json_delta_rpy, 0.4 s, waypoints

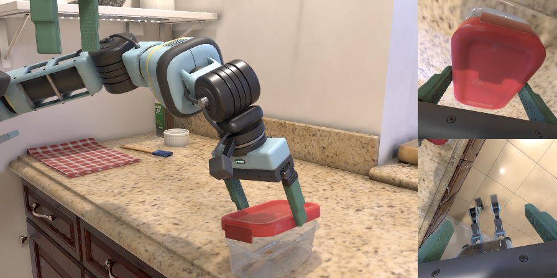R 425 -106 349, 0 0 -100, 0 -100 0, 110. L 664 38 88, 33 13 -93, -74 65 -17, 97. Camera 591 -547 347, -4 97 -23, 100 4 0

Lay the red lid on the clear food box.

{"right": {"position": {"x": -0.2, "y": 0.0, "z": 0.0}}, "left": {"position": {"x": 1.0, "y": -9.7, "z": -5.1}, "rotation": {"roll": 0.0, "pitch": 0.0, "yaw": -0.7}, "grip": 0.85}}
